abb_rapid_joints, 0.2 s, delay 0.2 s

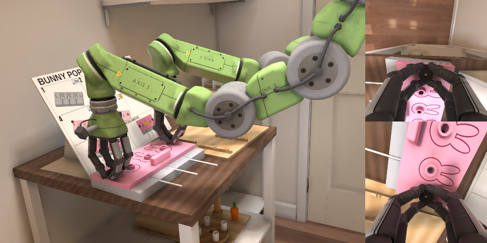R joints -28 38 12 61 124 142 137, 572 66 49, 0 0 -100, 96 27 0, 0, tips 19 -7 146, 18 6 146, -18 7 146, -18 -7 146. L joints 12 23 27 64 62 -151 -129, 585 308 49, 0 0 -100, 100 2 0, 6, tips 19 10 147, 18 -11 146, -18 -6 146, -18 7 147. Torso joints 739. Base. Camera 29 862 396, 51 -81 -30, -86 -51 -7
T_ROB_R: MoveAbsJ [-28.1,37.6,12.2,60.5,124.5,142.3,136.7], vmax, fine, tool0;
T_ROB_R: g_MoveTo 0.0;
T_ROB_R: Set_thumb [18.8,-7.4,146.3];
T_ROB_R: Set_index [18.4,6.5,146.5];
T_ROB_R: Set_middle [-18.4,7.0,146.2];
T_ROB_R: Set_ring [-18.4,-6.7,145.8];
T_ROB_L: MoveAbsJ [12.1,23.1,27.0,64.3,62.5,-151.1,-128.6], vmax, fine, tool0;
T_ROB_L: g_MoveTo 5.5;
T_ROB_L: Set_thumb [19.2,10.5,146.7];
T_ROB_L: Set_index [18.4,-11.1,146.4];
T_ROB_L: Set_middle [-18.4,-5.9,146.0];
T_ROB_L: Set_ring [-18.4,7.2,146.6];
Set_torso [738.6];
Set_base [0.0,0.0,0.0];

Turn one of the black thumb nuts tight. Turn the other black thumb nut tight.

T_ROB_R: MoveAbsJ [-28.1,38.1,11.5,60.7,124.3,142.4,142.4], vmax, fine, tool0;
T_ROB_R: g_MoveTo 25.1;
T_ROB_R: Set_thumb [18.6,-19.8,146.9];
T_ROB_R: Set_index [18.4,21.1,146.8];
T_ROB_R: Set_middle [-18.4,19.8,146.8];
T_ROB_R: Set_ring [-18.4,-20.1,146.9];
T_ROB_L: MoveAbsJ [12.2,23.3,26.4,65.0,63.2,-151.8,-133.9], vmax, fine, tool0;
T_ROB_L: g_MoveTo 12.4;
T_ROB_L: Set_thumb [18.7,15.5,146.3];
T_ROB_L: Set_index [18.4,-15.9,145.9];
T_ROB_L: Set_middle [-18.4,-12.1,145.8];
T_ROB_L: Set_ring [-18.4,13.3,146.3];
Set_base [-0.1,0.1,0.0];
